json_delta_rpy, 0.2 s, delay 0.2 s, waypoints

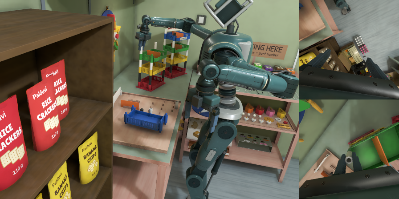R 594 -370 1130, 14 -8 -99, -56 -83 -1, 19. L 120 559 1113, 1 0 -100, -79 61 -1, 110. Base. Camera 143 1417 1580, 18 -89 -42, -97 -23 7

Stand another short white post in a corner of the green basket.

{"right": {"position": {"x": 0.1, "y": 0.0, "z": -1.0}, "rotation": {"roll": 0.4, "pitch": 0.3, "yaw": 0.4}, "grip": 0.31}, "left": {"position": {"x": 1.2, "y": -0.5, "z": 0.3}, "rotation": {"roll": -0.3, "pitch": 0.1, "yaw": 0.0}}, "base": {"forward": 0.1, "left": -0.3, "turn_left": 0.0}}
